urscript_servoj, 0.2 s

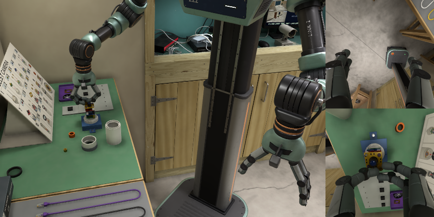R joints -17 40 103 37 -81 50, 340 -421 937, 2 -2 -100, 74 -67 3, 0, tips 0 -10 129, 12 12 131, -12 1 127. L joints 18 27 96 28 -114 93, 489 382 1089, 0 0 -100, 0 -100 0, 126, tips 0 75 145, 12 -74 147, -12 -74 147. Torso joints 931. Base. Camera 1090 475 1627, -70 -48 -53, -58 82 3
servoj([-0.3046, 0.6932, 1.7942, 0.6383, -1.4206, 0.8802]) # right
rq_move(255) # right
set_thumb([0.000, -0.010, 0.129]) # right
set_index([0.012, 0.012, 0.131]) # right
set_middle([-0.012, 0.001, 0.127]) # right
servoj([0.3223, 0.4759, 1.6814, 0.4968, -1.9912, 1.6260]) # left
rq_move(0) # left
set_thumb([0.000, 0.075, 0.145]) # left
set_index([0.012, -0.074, 0.147]) # left
set_middle([-0.012, -0.074, 0.147]) # left
set_torso([0.931])
set_base([0.000, 0.000, 0.0000])

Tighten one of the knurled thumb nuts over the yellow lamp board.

servoj([-0.2989, 0.6880, 1.7886, 0.6347, -1.4238, 0.8887]) # right
set_thumb([0.000, -0.008, 0.128]) # right
set_index([0.012, 0.009, 0.130]) # right
servoj([0.3234, 0.4748, 1.6804, 0.4954, -1.9918, 1.6254]) # left
set_base([0.000, 0.000, 0.0003])
